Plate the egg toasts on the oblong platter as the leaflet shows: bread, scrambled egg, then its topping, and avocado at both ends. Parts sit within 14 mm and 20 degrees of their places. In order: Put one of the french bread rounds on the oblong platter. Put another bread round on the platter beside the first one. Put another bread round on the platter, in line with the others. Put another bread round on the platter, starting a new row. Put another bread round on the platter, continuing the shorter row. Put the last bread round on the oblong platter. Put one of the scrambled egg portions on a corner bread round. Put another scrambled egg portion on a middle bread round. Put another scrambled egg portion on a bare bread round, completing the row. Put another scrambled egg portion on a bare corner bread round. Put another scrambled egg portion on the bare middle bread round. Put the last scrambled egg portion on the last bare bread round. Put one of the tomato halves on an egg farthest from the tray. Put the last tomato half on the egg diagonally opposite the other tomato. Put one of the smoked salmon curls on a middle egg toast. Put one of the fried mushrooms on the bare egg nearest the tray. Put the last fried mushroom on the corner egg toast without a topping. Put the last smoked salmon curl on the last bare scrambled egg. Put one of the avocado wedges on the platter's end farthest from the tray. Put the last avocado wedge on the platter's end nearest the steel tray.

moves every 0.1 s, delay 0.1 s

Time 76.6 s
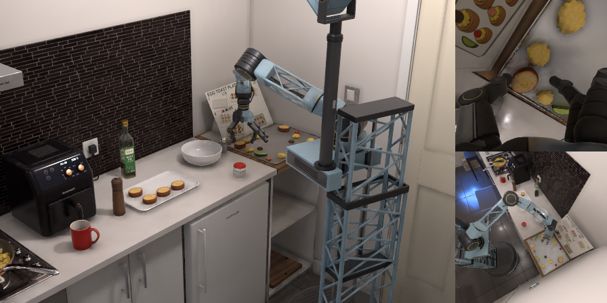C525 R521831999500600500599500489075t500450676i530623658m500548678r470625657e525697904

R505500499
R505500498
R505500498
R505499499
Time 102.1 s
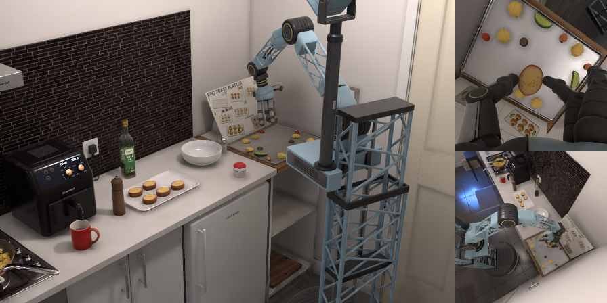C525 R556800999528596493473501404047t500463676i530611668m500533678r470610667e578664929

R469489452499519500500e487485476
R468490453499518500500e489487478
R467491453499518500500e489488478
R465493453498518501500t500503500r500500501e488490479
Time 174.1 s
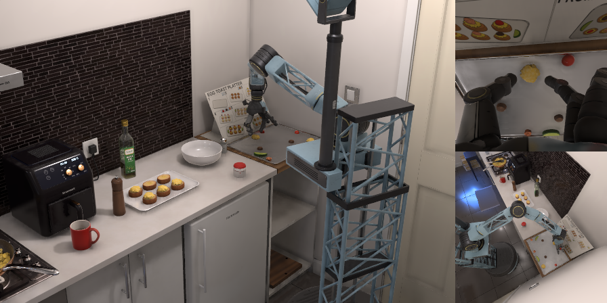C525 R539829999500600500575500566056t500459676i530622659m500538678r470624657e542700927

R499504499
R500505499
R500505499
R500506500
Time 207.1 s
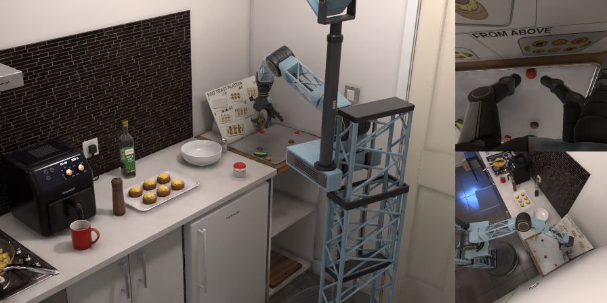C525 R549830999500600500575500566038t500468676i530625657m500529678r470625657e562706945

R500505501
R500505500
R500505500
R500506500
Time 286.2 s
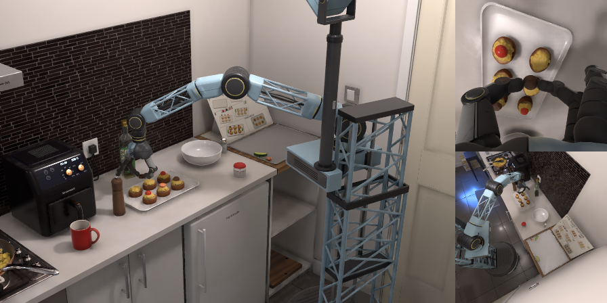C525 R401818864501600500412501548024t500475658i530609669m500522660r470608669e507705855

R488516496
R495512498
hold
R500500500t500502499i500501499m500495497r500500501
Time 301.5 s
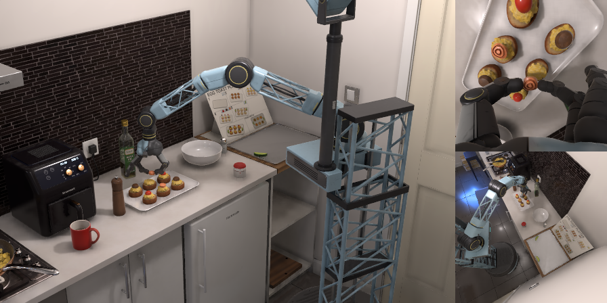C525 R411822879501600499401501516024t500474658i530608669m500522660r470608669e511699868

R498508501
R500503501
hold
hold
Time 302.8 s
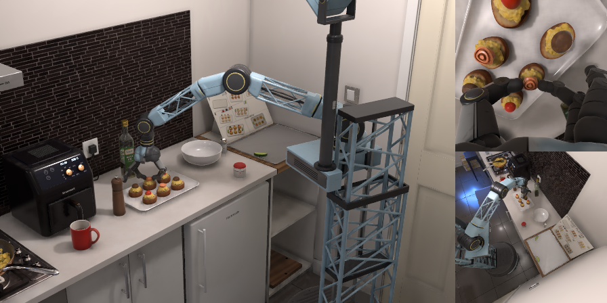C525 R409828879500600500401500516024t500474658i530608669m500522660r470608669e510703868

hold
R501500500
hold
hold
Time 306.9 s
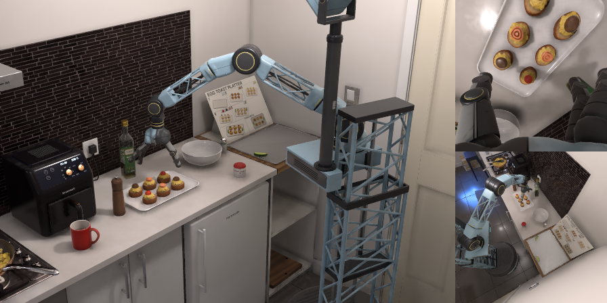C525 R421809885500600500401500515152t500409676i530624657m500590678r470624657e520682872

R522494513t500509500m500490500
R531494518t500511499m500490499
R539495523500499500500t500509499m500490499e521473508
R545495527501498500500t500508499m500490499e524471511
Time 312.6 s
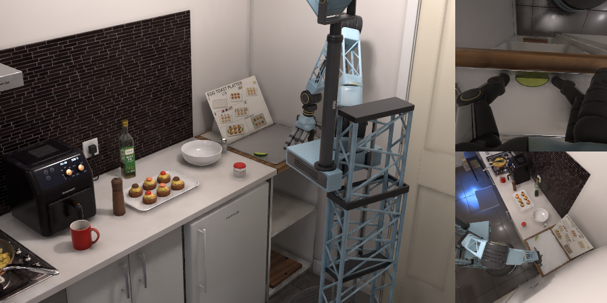C525 R600834992493599507433500426085t500444676i530622659m500553678r470625657e635663941

R500501500i500502498m500499500
Rt500504500m500496500
Rt500505500m500495500
R500500500i500503497m500495500
Rt500505500m500495500
Rt500505500m500495500
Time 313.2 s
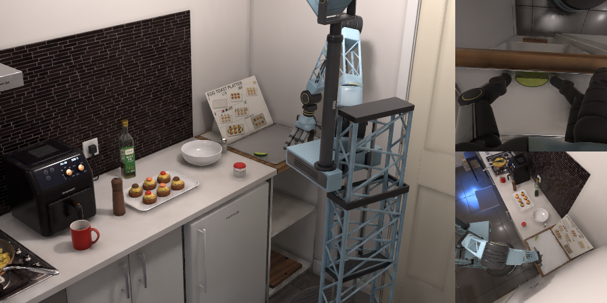C525 R600834992492600506433500426077t500448676i530621660m500549678r470625657e635663941

Rt500505500m500495500
Rt500505500m500495500
Rt500505500m500495500
Rt500501500m500499500
Rt500502500i500503498m500495500r500498501
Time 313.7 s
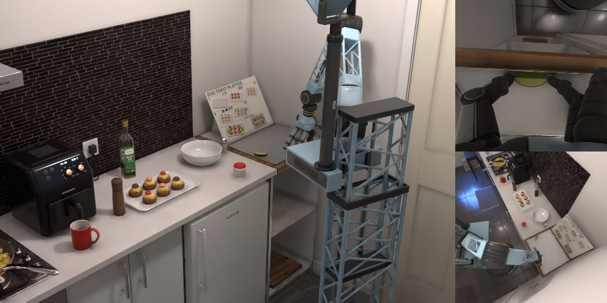C525 R600834992492599507433500426068t500453676i530621660m500545678r470625657e635663941

Rt500502499i500499500r500496504
Rt500503499i500498502r500495504
Rt500504499i500495504m500495499r500492506
Ri500492506
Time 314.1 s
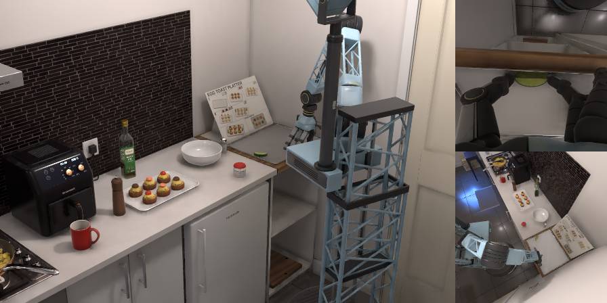C525 R600834992492600507433500426067t500454676i530620661m500544678r470621660e635663941

Ri500495504r500493505
Ri500496503m500495500r500495504
Ri500496502r500496503
R499494499i500498501
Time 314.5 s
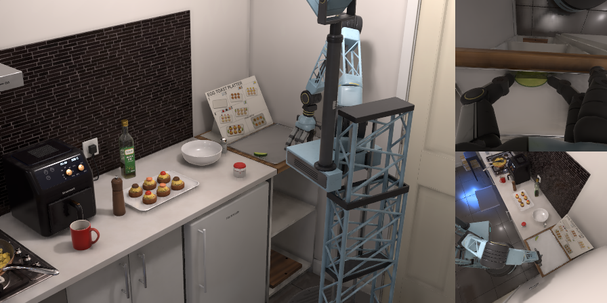C525 R600834992493600507433500426066t500454676i530613666m500543678r470612667e635663941

R498486499i500498501e498490492
R493477495
R486470490500499500500
R475469483500498500500
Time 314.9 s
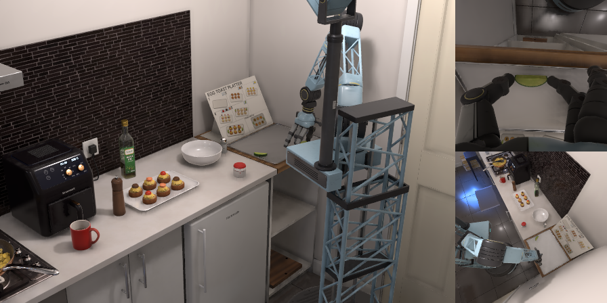C525 R597826989492599507433500426066t500454676i530611667m500543678r470611667e634657935

R466471476500497500500
R458476471500496500500
R455480468499495500500
R454483467499494500500
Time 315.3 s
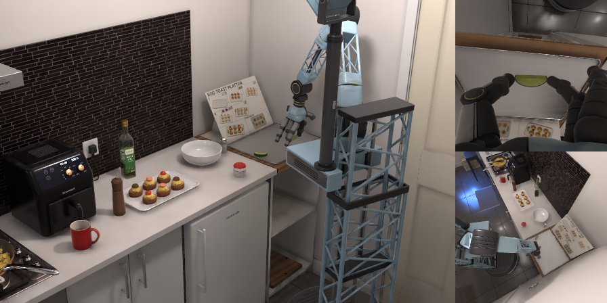C525 R584816980492599507436501423066t500454676i530611667m500543678r470611667e627649928

R453486467499492500500
R453488467500491500500
R453489467500490500500
R453490467499489500500
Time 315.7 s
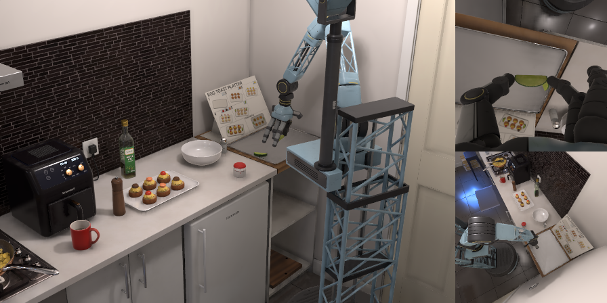C525 R565810966492599506446501416066t500454676i530611667m500543678r470611667e616644921

R453491466499488500500
R453492467500488501500
R452492466500488501500
R452494466499488500500
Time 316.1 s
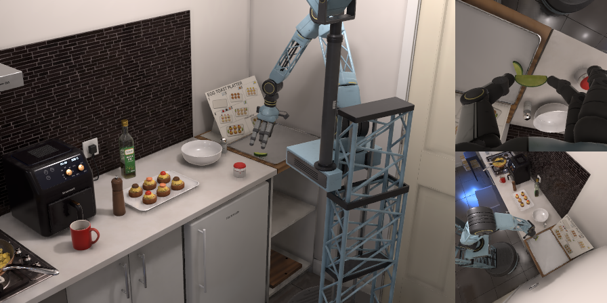C525 R545807952491599505461501408066t500454676i530611667m500543678r470611667e607641916

R452495466499488500500
R452495467500488501500
R453495466500488501500
R453496466500488500500
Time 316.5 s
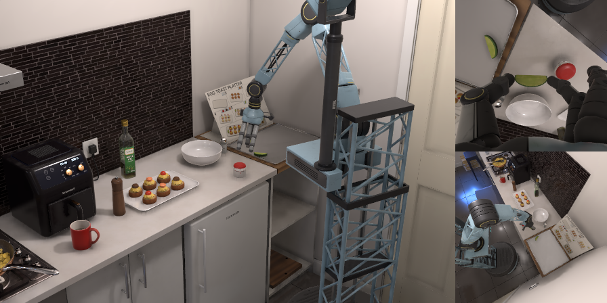C525 R525804938490599503477500403066t500454676i530611667m500543678r470611667e597642913

R452498466499488500500
R452498465499488500500e472508495
R453498466500488501500
R453498466500488501500
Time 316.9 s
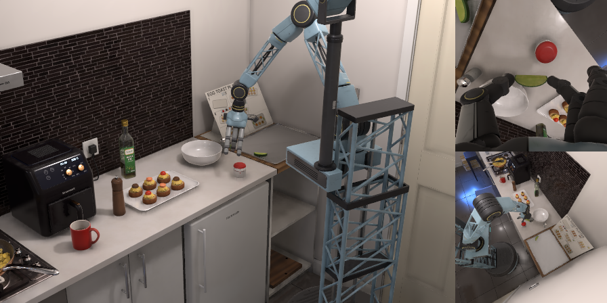C525 R505803924491600500495500400066t500454676i530611667m500543678r470611667e585644911

R453500466500488501500
R452500467500488501500
R452500466500488501500
R453500466500488500500
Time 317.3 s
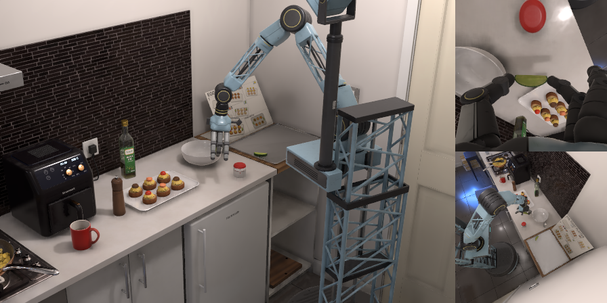C525 R485803910490599499512500401066t500454676i530611667m500543678r470611667e573649909

R453501466500488500500
R452502466500488501500
R452502466500489501500
R453502466500489501500
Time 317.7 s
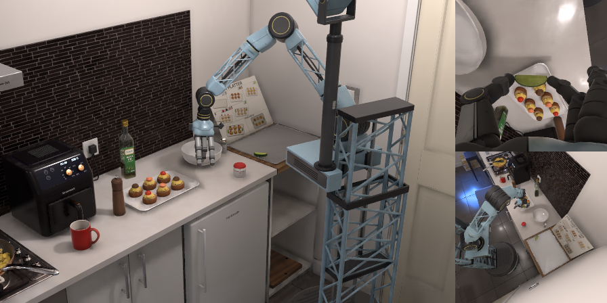C525 R465804895491600497529500404066t500454676i530611667m500543678r470611667e560657907

R453503466500488500500
R453503466500488501500
R453503466500488501500
R453504466500488501500
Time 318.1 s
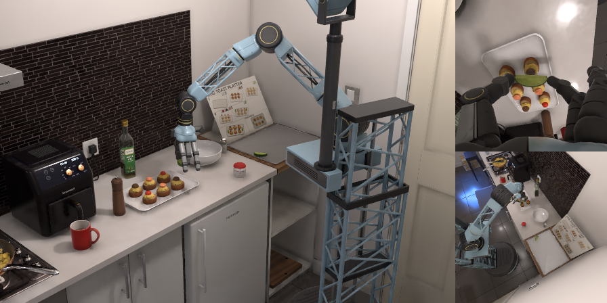C525 R445805881491600495545500411066t500454676i530611667m500543678r470611667e546668904

R453505466500488501500
R453505466500489501500
R453505466500489501500
R453506466501489501500
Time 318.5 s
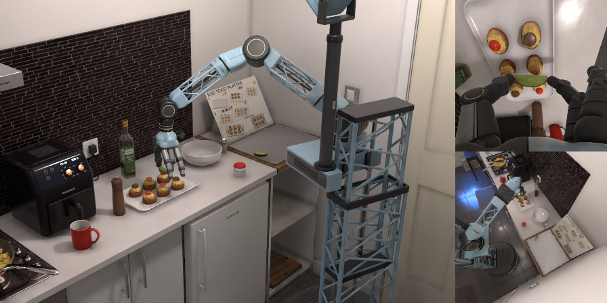C525 R426807867493600493560499420066t500454676i530611667m500543678r470611667e531681898

R453508467501490501500
R454512466500492501500
R456516468500493501500
R462524472500495502500
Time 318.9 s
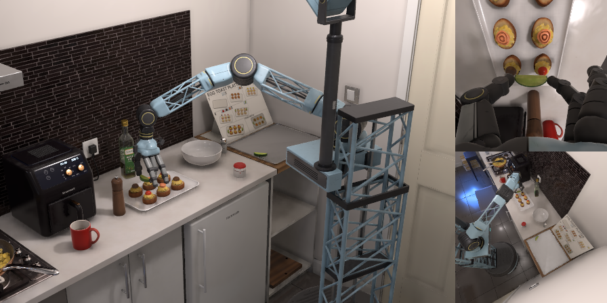C525 R406811853494600492570499429066t500454676i530611667m500543678r470611667e517698886

R471532478500496502500
R482535487501497502500
R490533494
R495526497
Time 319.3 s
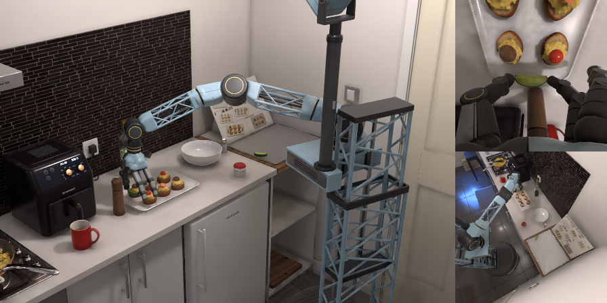C525 R395824845494600492574499433065t500454676i530611667m500543678r470611667e507717874

R499520499500500501500
R500511500
hold
R500499501
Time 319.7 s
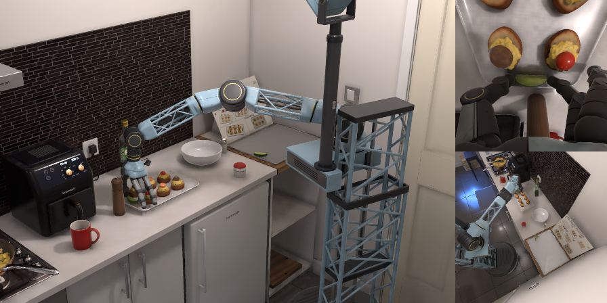C525 R395832845493599492574500433065t500454676i530611667m500543678r470611667e506723872

hold
hold
hold
R500500500
R500502500
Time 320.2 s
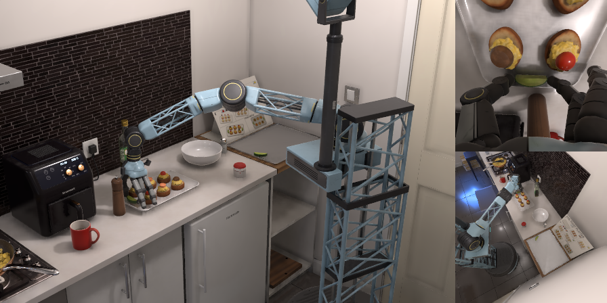C525 R395831845493599493574500433066t500454676i530611667m500543678r470611667e506723873

R500504500
R501504500
R501503500
R501504500
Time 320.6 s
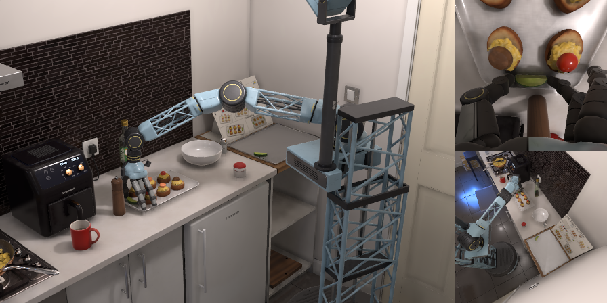C525 R395833845493599493574500433065t500454676i530611667m500543678r470611667e506724872

R500504500
R500504500
R500500500
hold
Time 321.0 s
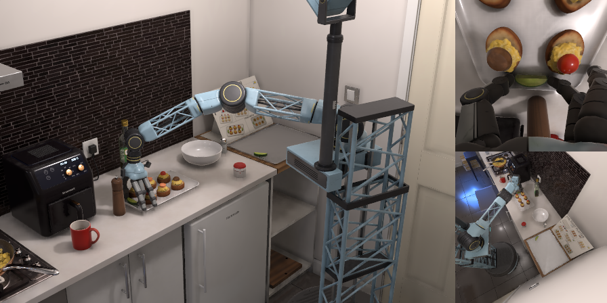C525 R395834845493599492574500433065t500454676i530611667m500543678r470611667e505725872

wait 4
Rt500502500m500498500
R500499500500499500500t500501500m500499500
Rt500499500m500501500
hold
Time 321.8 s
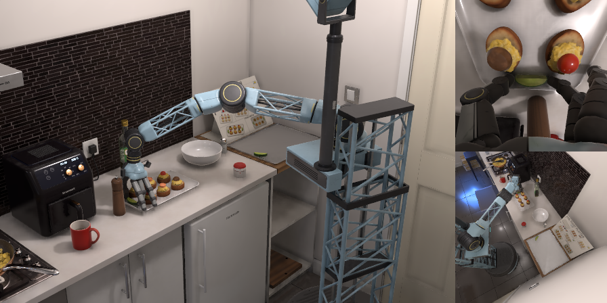C525 R394834845493599492575500434066t500454676i530611667m500543678r470611667e505724872

Rt500498500m500501500
Rt500498500m500501500
Rt500495500m500504500
Rt500496500
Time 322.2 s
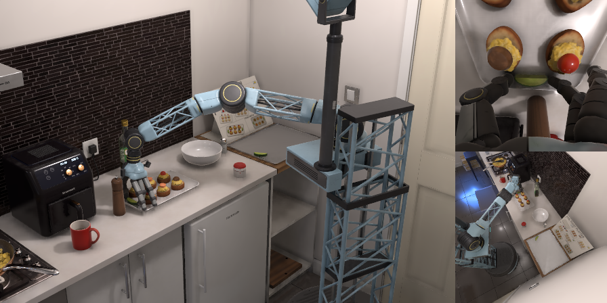C525 R394834845493599492575500434069t500453676i530611667m500545678r470611667e505724872

Rt500497500i500504497r500504497
R501499501t500499500i500508494r500508494
R501494501t500496500i500510492m500504500r500510492
R502487501500501500500i500509493m500505500r500509493
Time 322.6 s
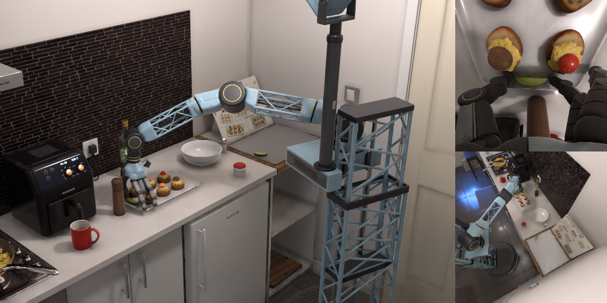C525 R394834845493599492575500434075t500449676i530614665m500548678r470614665e505724872

R504479503t500496500i500506495r500507495
R507473505i500504497
R513468510500502500500
R519465514500504499500
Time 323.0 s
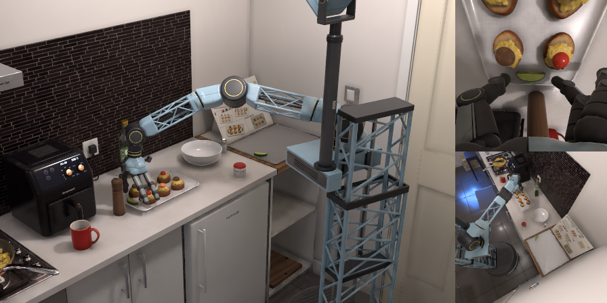C525 R396826846493599493574500433083t500446676i530623658m500552678r470624658e507718874

R526466518500506499500
R531470520500507499500r500500499
R536474519500509499500
R540478518500512499500r500501499
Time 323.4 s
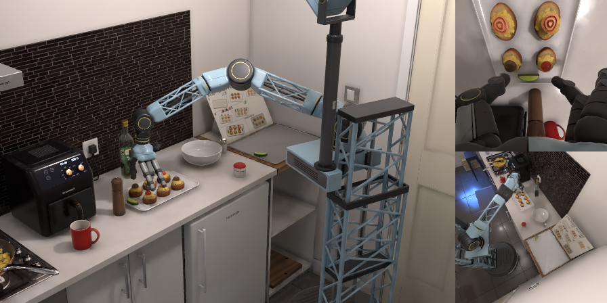C525 R406813853492600494569501428084t500445676i530624657m500553678r470624658e515700883

R543481516500514499500
R544484515500516499500
R545487515499518498500
R545490514499519498500
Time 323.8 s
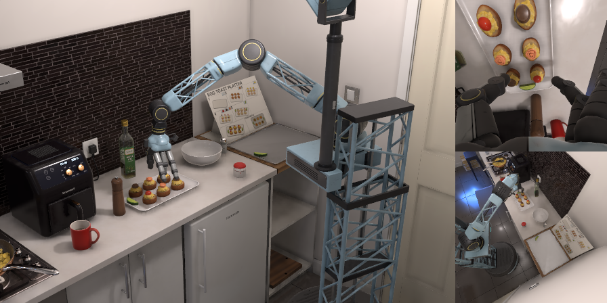C525 R423805860491600496553501415084t500445676i530624657m500553678r470625656e527680889

R546492516500519498500
R546493516500519498500
R545493517500519498500
R544494518500520498500
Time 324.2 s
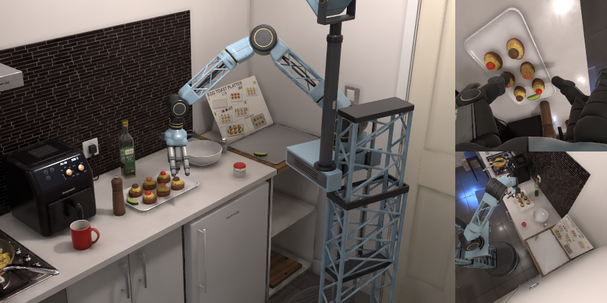C525 R445801867492600498524500403084t500445676i530624657m500553678r470625657e542661889

R544495520500520499500
R543496522500519499500
R543496523499519498500
R542496524499519498500
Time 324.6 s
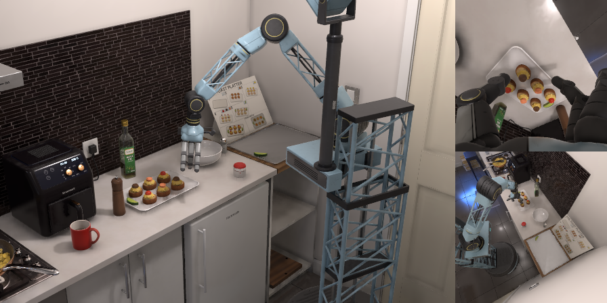C525 R461799874492600500499500400084t500445676i530624657m500553678r470625657e551653888

R542496525500519498500
R542496525500519499500
R541496526500519499500
R540497527499520499500
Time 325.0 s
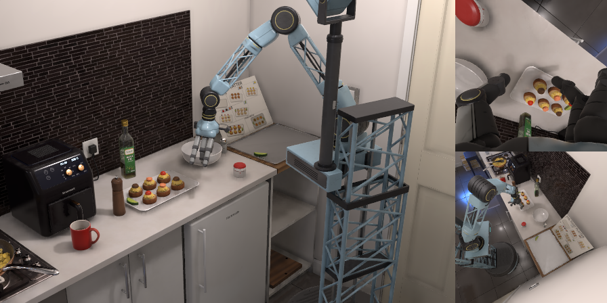C525 R480797886494600502468500405084t500445676i530624657m500553678r470625657e564642887

R540498528499520498500
R539498528500519498500
R539498529500519499500
R539498529500519499500
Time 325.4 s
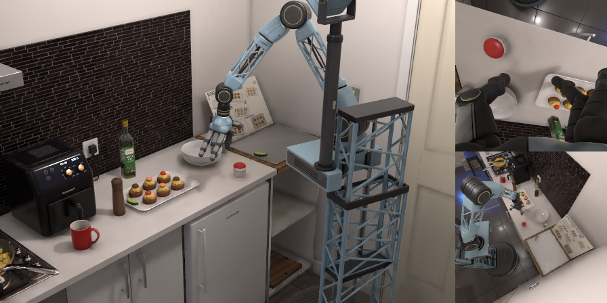C525 R495797896496600502446500416084t500445676i530624657m500553678r470625657e571638887

R539499530499520499500
R538500530499520499500
R538501532499519499500
R537501532500519499500
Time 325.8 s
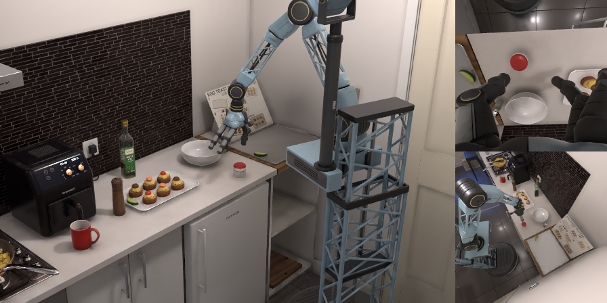C525 R511796908497600502424499435084t500445676i530624657m500553678r470625657e580634887

R536502533500519499500
R535503533499519499500
R534506535499520499500
R532507536500520499500
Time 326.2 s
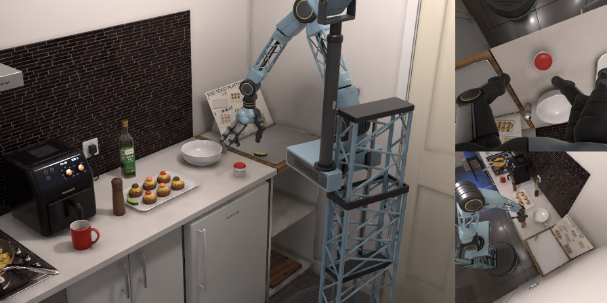C525 R526797921498600502409499459084t500445676i530624657m500553678r470625657e586633890

R530510537500519499500
R527512539500519500500
R524516540499518500500
R520519540499518500500
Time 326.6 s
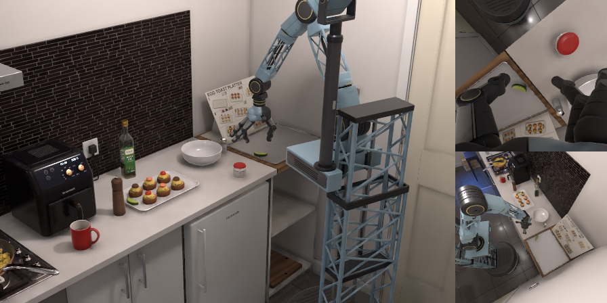C525 R538801937499600501401500486084t500445676i530624657m500553678r470625657e589635897

R514523540500516499500
R510526539500514499500
R505528537500511500500
R500528535501509500500
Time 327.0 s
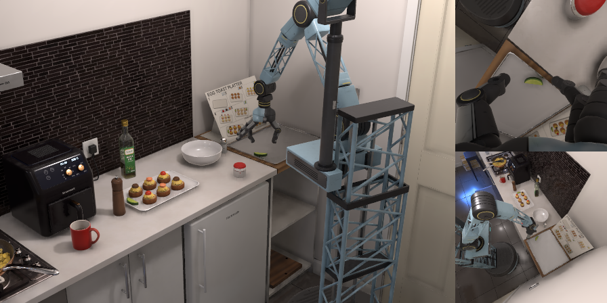C525 R545810953500600500401500510084t500445676i530624657m500553678r470625657e587643909

R497526531501507500500
R495524526501506500500
R496522519
R497520512501501501500
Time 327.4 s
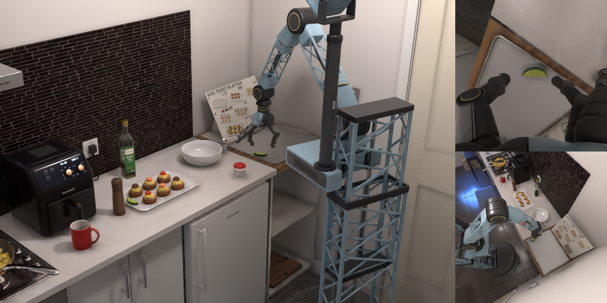C525 R544822966501600499402501522084t500445676i530624657m500553678r470625657e582653920

R498517505
R499512502
R500507500
hold
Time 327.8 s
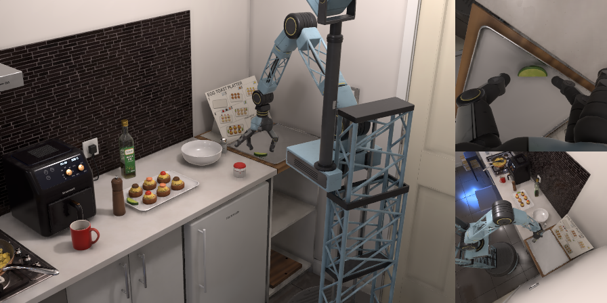C525 R543829970500600500403500523084t500445676i530624657m500553678r470625657e580659925

R500500500
hold
hold
R499501500500499500500
R499503499500497500500
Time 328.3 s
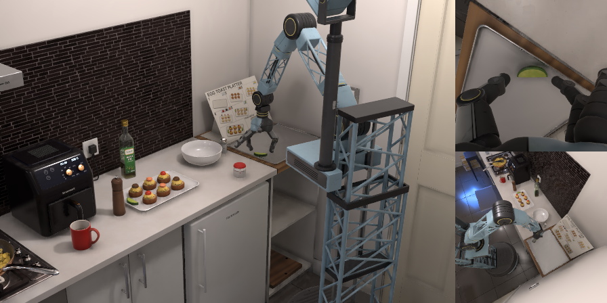C525 R543829970500600500403500522084t500445676i530624657m500553678r470625657e579659926

R499505499500497500500
R500505499
R500505500
R500505500
